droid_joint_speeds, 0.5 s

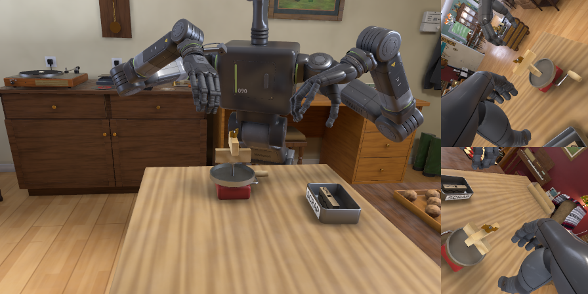R joints 89 32 -57 114 64 -80 26, 508 -31 979, 20 5 -98, 67 72 17, 62, tips 15 8 125, 21 86 126, 4 85 126, -13 86 122, -28 88 109. L joints 61 51 -16 111 92 -91 -35, 486 240 974, 30 -6 -95, -25 96 -14, 63, tips 15 -8 124, 21 -85 126, 4 -85 125, -13 -86 122, -27 -87 110. Torso joints 179. Base. Camera 1227 259 1153, -89 -30 -34, -33 94 3

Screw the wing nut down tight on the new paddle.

[-0.16, 0.31, 0.14, 0.13, 0.21, 0.25, -0.47, 0.34, 0.000, 0.000, 0.000, 0.000, 0.000, 0.000, 0.000, 0.000, 0.000, 0.000, 0.000, 0.000, 0.000, 0.000, 0.000, 0.00, 0.00, 0.00, 0.00, 0.00, 0.00, 0.00, 0.35, 0.000, 0.000, 0.000, 0.000, 0.000, 0.000, 0.000, 0.000, 0.000, 0.000, 0.000, 0.000, 0.000, 0.000, 0.000, 0.000, 0.000, 0.000, 0.000]
